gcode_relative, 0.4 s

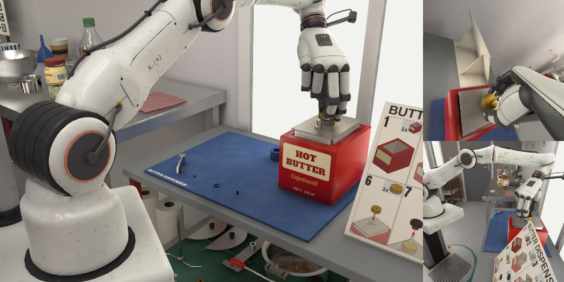R 674 222 215, -1 0 -100, -26 -97 0, 42, tips 23 34 177, 35 99 179, 8 96 178, -15 61 79, -31 59 72. Base. Camera 69 -598 552, 32 86 -39, 94 -35 -3

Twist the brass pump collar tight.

G91 G1 X-0.5 Y-0.4 Z6.9 A0.2 B0.2 C15.6 S54.0
M100 (thumb) -1.1 -7.1 0.1
M100 (index) 0.3 7.6 -0.8
M100 (middle) 0.0 9.2 0.1
M100 (ring) 0.9 -2.7 4.2
M100 (little) 0.7 -2.0 2.3
